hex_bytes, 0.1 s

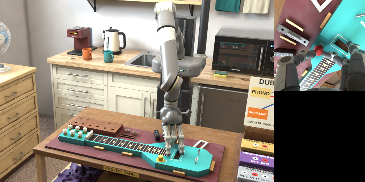R 165 748 1335, 1 100 -7, 20 -7 -98, 16, tips 0 -23 158, 30 95 176, 0 17 160, -30 95 176. Base. Camera 809, 1 35 94, 100 -2 0

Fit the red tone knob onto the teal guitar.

80A7F77BF7FF8017E3D4F8007EC7FE8008347E68008247FF8008347E6800800800
